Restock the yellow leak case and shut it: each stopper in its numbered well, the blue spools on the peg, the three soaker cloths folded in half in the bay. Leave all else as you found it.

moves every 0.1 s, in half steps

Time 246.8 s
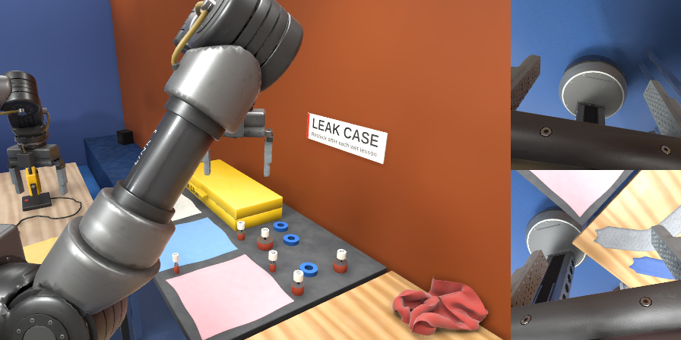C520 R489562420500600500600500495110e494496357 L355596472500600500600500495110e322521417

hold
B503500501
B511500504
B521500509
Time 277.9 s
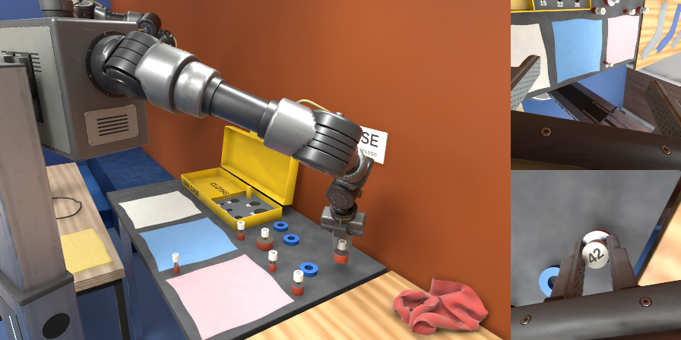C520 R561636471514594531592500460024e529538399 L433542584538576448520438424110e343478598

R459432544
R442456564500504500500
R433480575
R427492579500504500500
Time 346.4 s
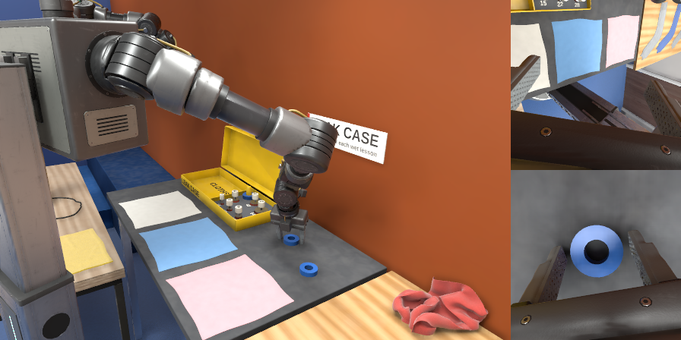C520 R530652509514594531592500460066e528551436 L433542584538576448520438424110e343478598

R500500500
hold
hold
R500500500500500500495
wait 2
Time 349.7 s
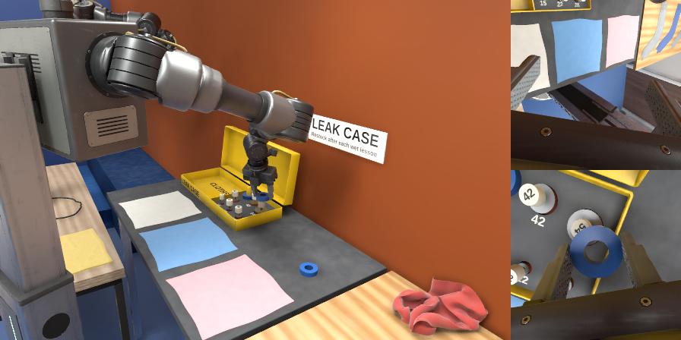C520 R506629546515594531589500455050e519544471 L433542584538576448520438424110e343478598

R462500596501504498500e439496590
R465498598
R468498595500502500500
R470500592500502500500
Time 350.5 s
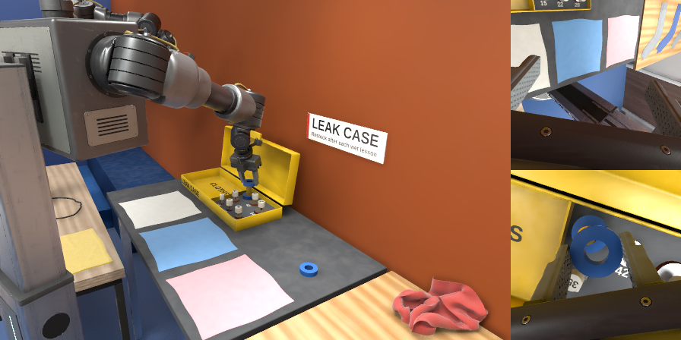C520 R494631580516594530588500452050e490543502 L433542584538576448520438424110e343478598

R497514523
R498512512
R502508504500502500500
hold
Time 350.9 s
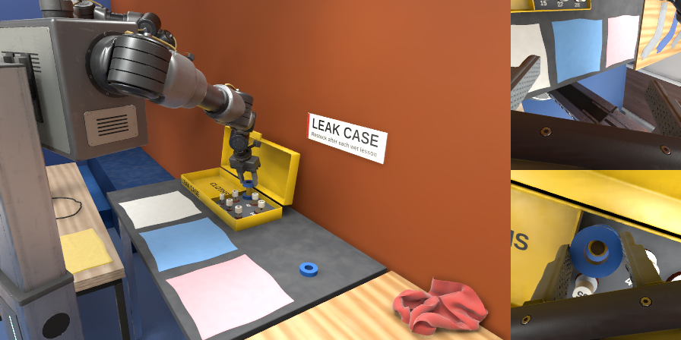C520 R494633584516594530588500452050e483544506 L433542584538576448520438424110e343478598

hold
hold
R498502499
R498504499
R500506500
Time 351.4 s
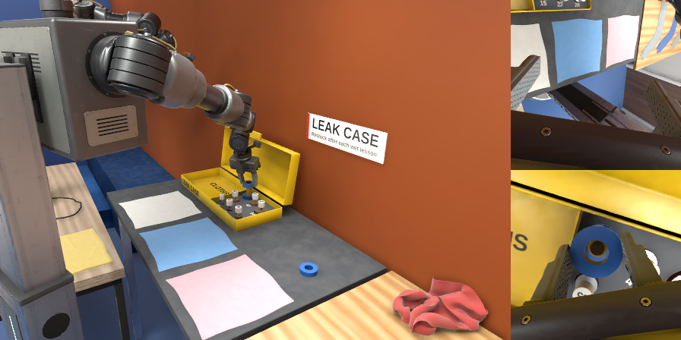C520 R494633583516594530587500452050e483544506 L433542584538576448520438424110e343478598

R500508500
R500512500
R498514499
R500518500
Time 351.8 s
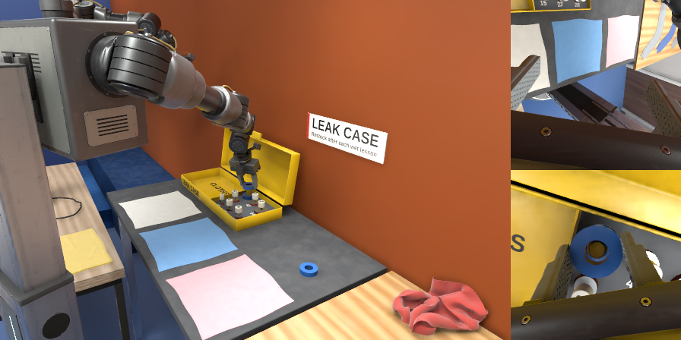C520 R494636583516594530587500452050e481545506 L433542584538576448520438424110e343478598

R500522500
R500522500
R500518500
R500512500
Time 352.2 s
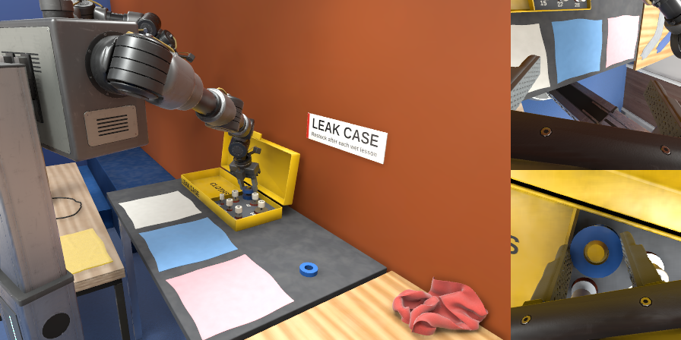C520 R494640583516594530587500452050e476547508 L433542584538576448520438424110e343478598

R500508500
hold
hold
R500500500
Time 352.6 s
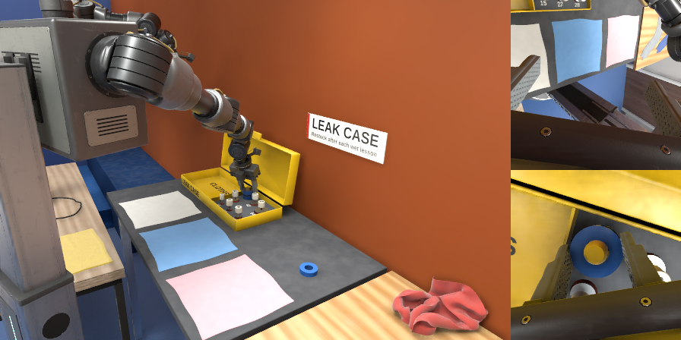C520 R494641584517594530587500452050e474548508 L433542584538576448520438424110e343478598

hold
hold
hold
R500500500500500500516
hold
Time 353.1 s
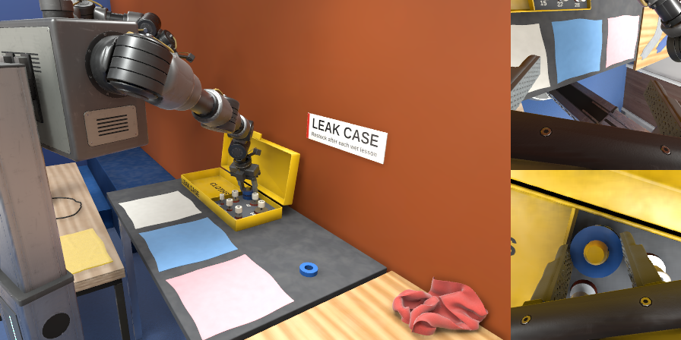C520 R494641584517594530587500452050e473548508 L433542584538576448520438424110e343478598

hold
hold
hold
hold
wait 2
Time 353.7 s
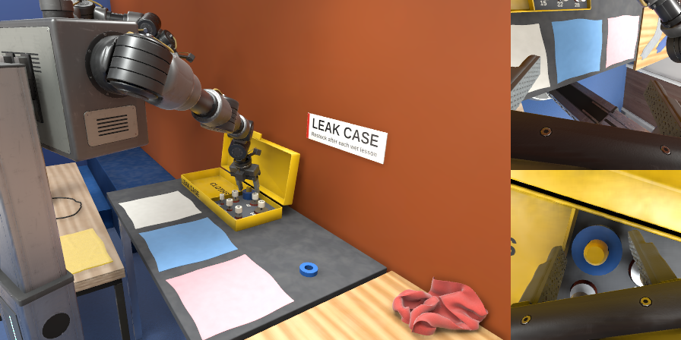C520 R494641584517594530587500452066e473548508 L433542584538576448520438424110e343478598

R498482499
R500464497
R505448481
R510448459500498500500e605474455
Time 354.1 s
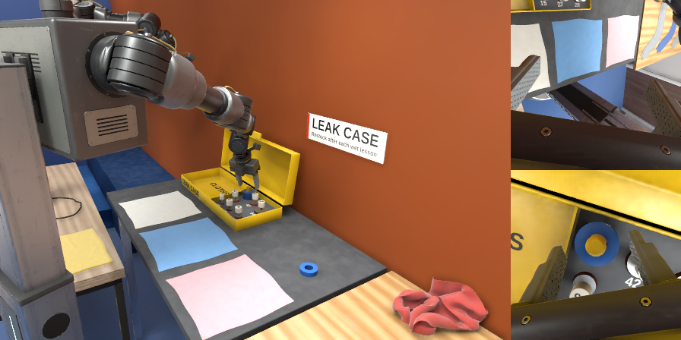C520 R494635583517594530587500451066e483546505 L433542584538576448520438424110e343478598

R517460429e620482430
R521480406499496502500
R526492390499496502500
R528496388
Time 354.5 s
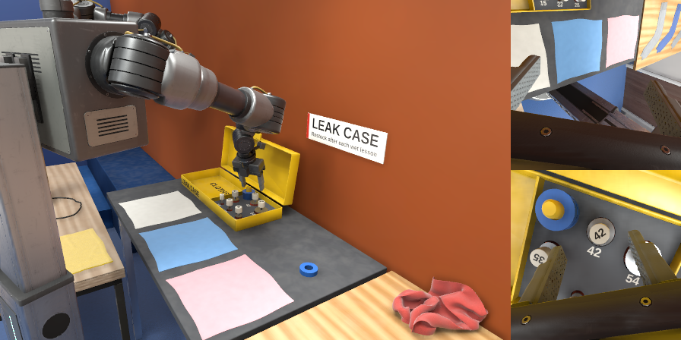C520 R498629563516594531589500454066e505544490 L433542584538576448520438424110e343478598

R529500389500496500500
R531502391499496502500e571500405
R537502393499496502500e563494404
R543504395499496502500e557492402
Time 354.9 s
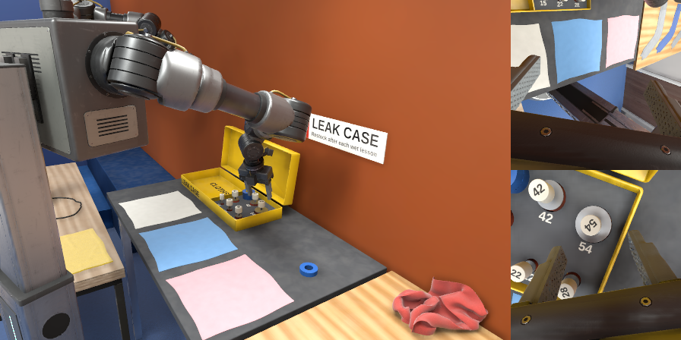C520 R504629545515594531590500456066e519544471 L433542584538576448520438424110e343478598

R545506395e551494397
R547506396500496500500e544494396
R547504396500496500500e540490393
R545504395500496500500e532488392
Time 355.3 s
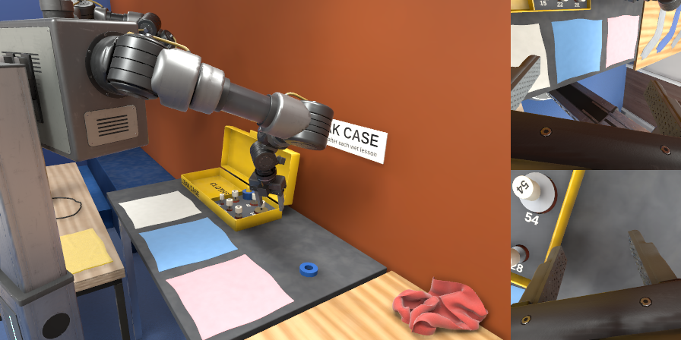C520 R514630522515594531591500458066e529543450 L433542584538576448520438424110e343478598

R545504395499496502500e527484392
R547506396499496502500
R546504398500496500500
R546504398500496500500
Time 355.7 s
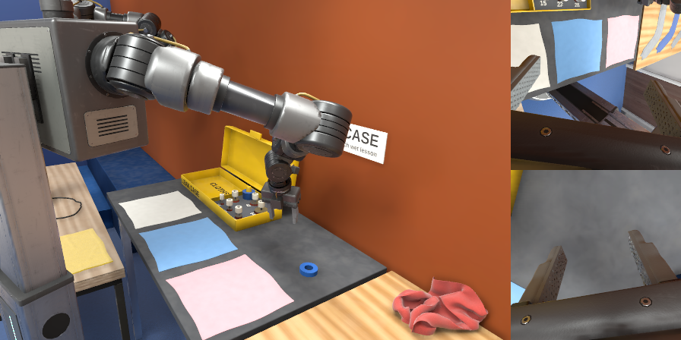C520 R523631501514594531592500460066e533540429 L433542584538576448520438424110e343478598

R546504398500496500500
R547504396500496500500
R546504398
R543504401500496500500e490466411
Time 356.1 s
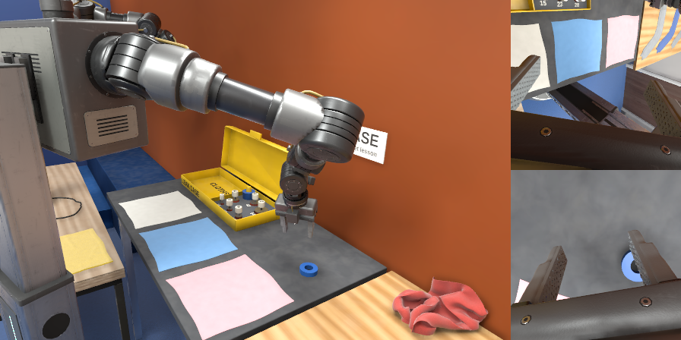C520 R532632481513594532593500463066e532535408 L433542584538576448520438424110e343478598

R541522407
R537542421500498500500
R521566450500498500500
R509572479
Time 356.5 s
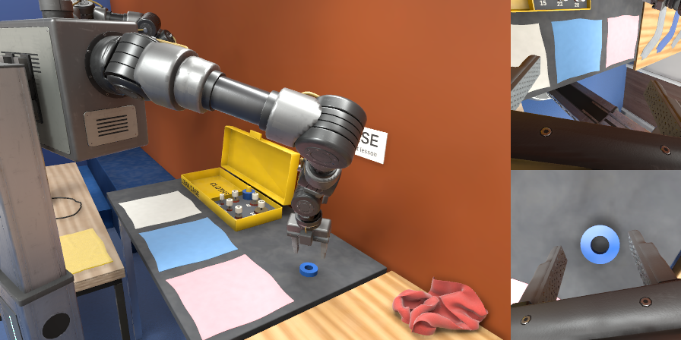C520 R538639468512594532593500464066e530534397 L433542584538576448520438424110e343478598

R501568498
R500556500
R498540499
R498524499
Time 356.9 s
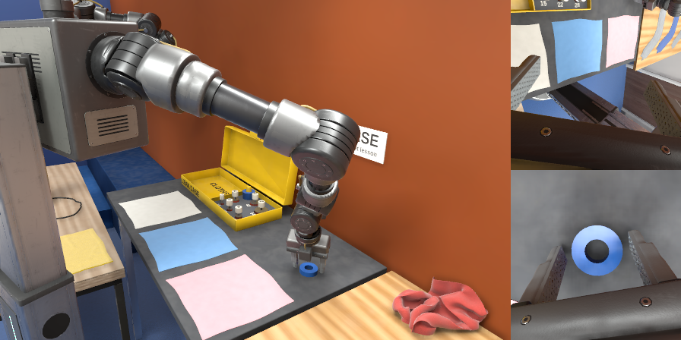C520 R538652468512594532594500465066e529540401 L433542584538576448520438424110e343478598

R500510500
hold
hold
R499500502500500500495
hold
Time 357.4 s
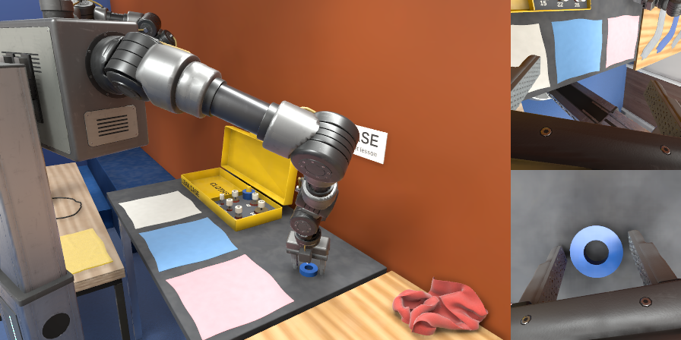C520 R538652468512594532593500464066e529541402 L433542584538576448520438424110e343478598

R500500500500500500495
R500500500500500500495
R500500500500500500495
R500500500500500500495
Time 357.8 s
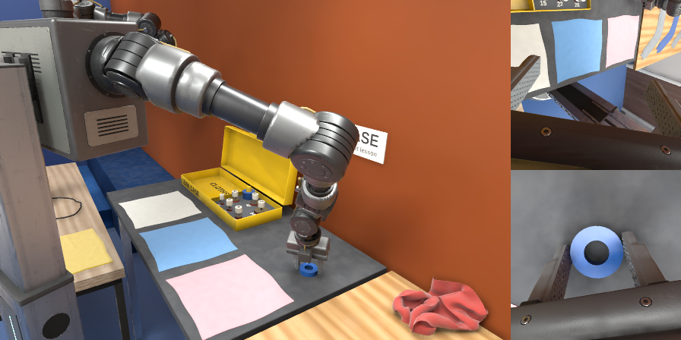C520 R538652468512594532593500464054e529542402 L433542584538576448520438424110e343478598

R500500500500500500495
R500500500500500500495
hold
R500500500500500500495
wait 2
R500482500
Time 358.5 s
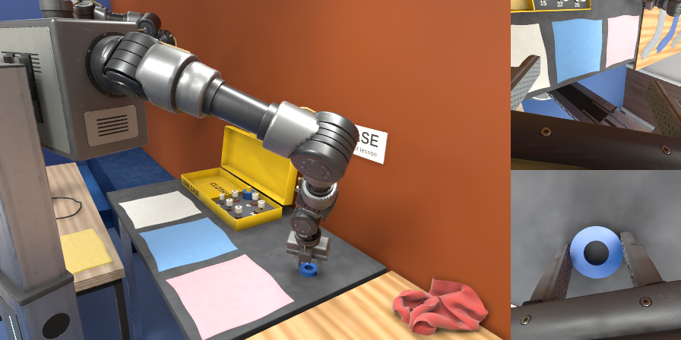C520 R538652468512594532593500464051e529542402 L433542584538576448520438424110e343478598

R500462500
R500438500
R499422502e508452478
R494410511
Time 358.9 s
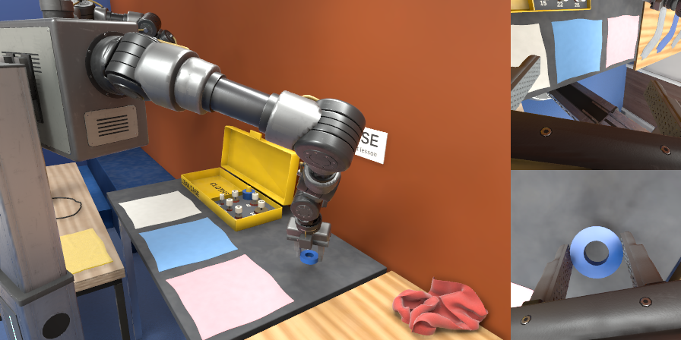C520 R538640468513594532593500464051e530535398 L433542584538576448520438424110e343478598

R487410528
R476438558499502502500
R466472586499504502500
R459496603500504500500
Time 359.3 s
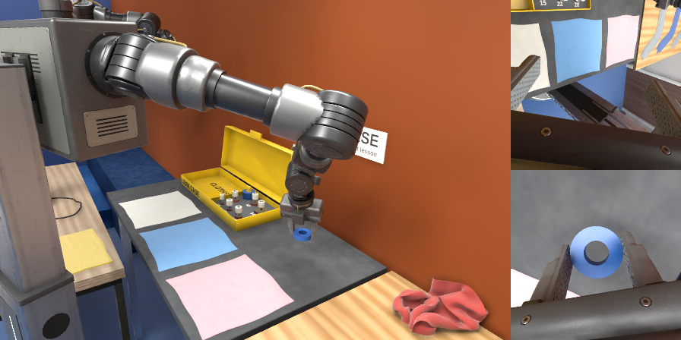C520 R533629480513594532593500463051e532532402 L433542584538576448520438424110e343478598

R456500606500504500500e512530601
R459500603500504500500e509524606
R457500602500504500500e503522609
R456500601500504500500
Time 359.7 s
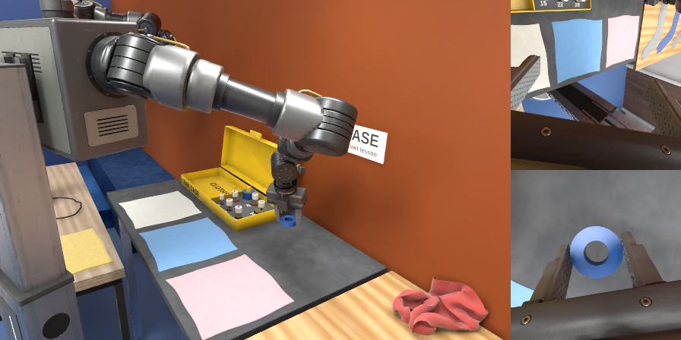C520 R524630501513594531592500460051e534537422 L433542584538576448520438424110e343478598

R456498601500504500500
R457498602500504500500
R457500602
R457500602500504500500e472514609
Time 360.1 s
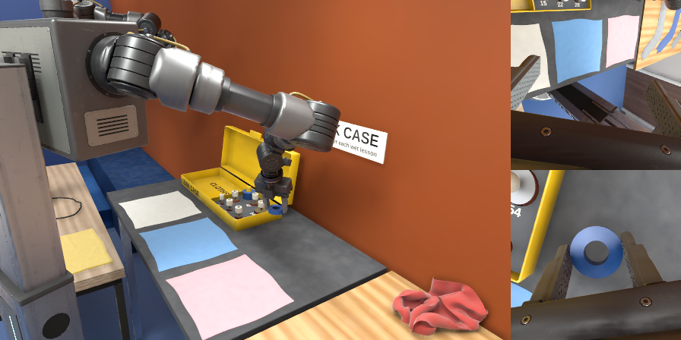C520 R516630521514594531591500458051e531542443 L433542584538576448520438424110e343478598

R457498602e468508608
R457498602501504498500e462506606
R456500601501504498500
R458500601500504500500
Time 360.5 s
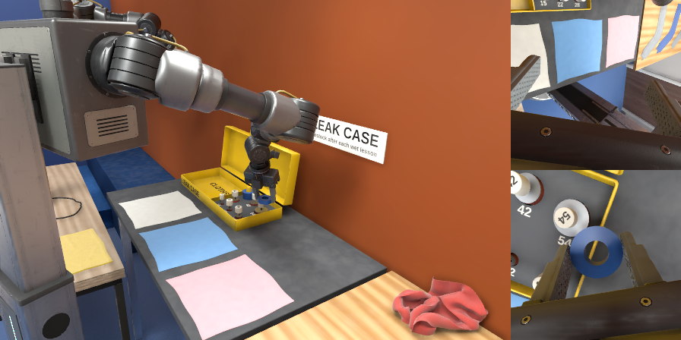C520 R508630541515594531590500456051e523543464 L433542584538576448520438424110e343478598

R459498603500504500500
R463498604
R463498604501504498500
R466498604
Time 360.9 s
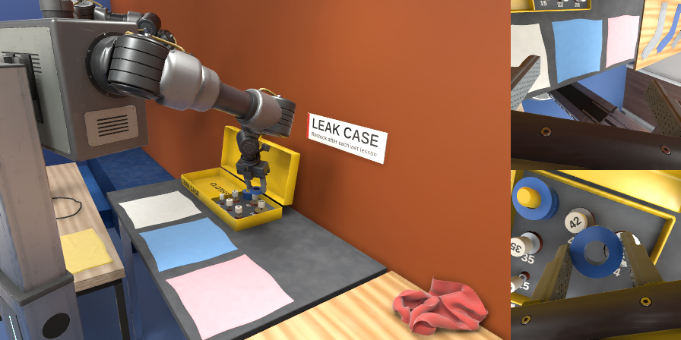C520 R500630561516594530589500453051e511544483 L433542584538576448520438424110e343478598

R467498603e416488592
R472500591500502500500
R476502576
R483510558501502498500
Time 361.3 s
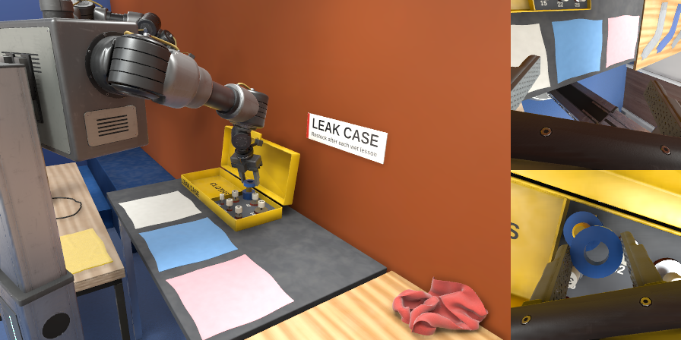C520 R495630577516594530588500452051e494543500 L433542584538576448520438424110e343478598

R490516544501502498500
R498516524
R500512513
R502508504
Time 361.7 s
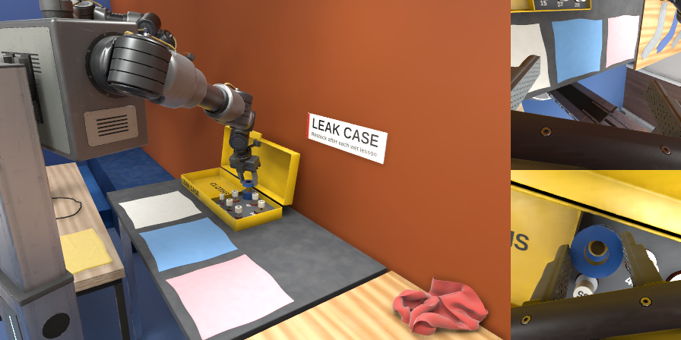C520 R494633584517594530588500452051e483543506 L433542584538576448520438424110e343478598

hold
hold
hold
R500502500
R500504500
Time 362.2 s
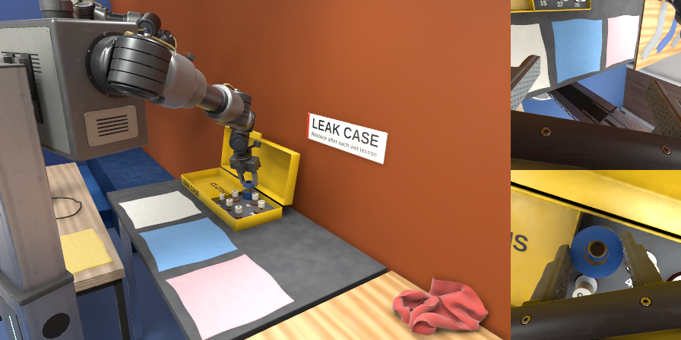C520 R494633584517594530588500452051e482544506 L433542584538576448520438424110e343478598

R500506500
R500508500
R500512500
R500514500
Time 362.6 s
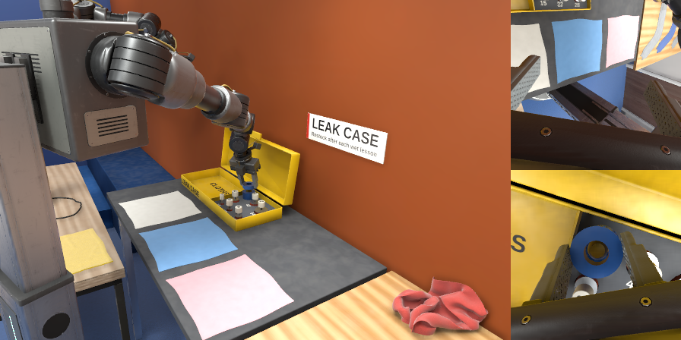C520 R494635584517594530588500452051e481545507 L433542584538576448520438424110e343478598

R501514498
R500512500
R500512500
R500512500
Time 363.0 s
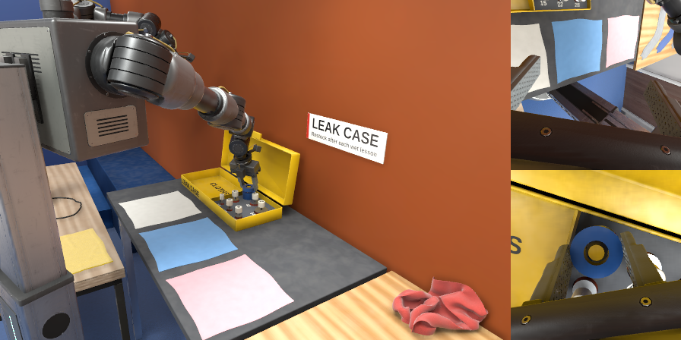C520 R494638584517594530588500452051e478546507 L433542584538576448520438424110e343478598

R500510500
R500508500
hold
hold
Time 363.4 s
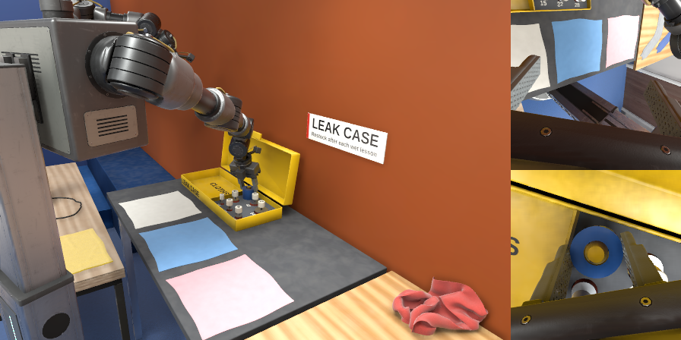C520 R494639584517594530588500452051e475547508 L433542584538576448520438424110e343478598

hold
R501500498500500500511
hold
hold
hold
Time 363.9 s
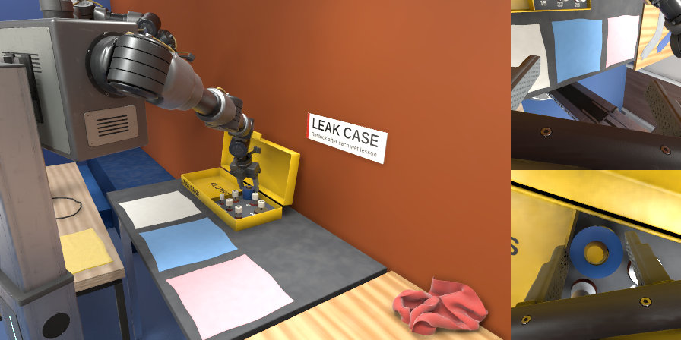C520 R494639584517594530588500452062e476547508 L433542584538576448520438424110e343478598

hold
hold
R498486499 L496508499503506500493
R498472499 L493518499506510499500
R498454499 L490532500510518500500
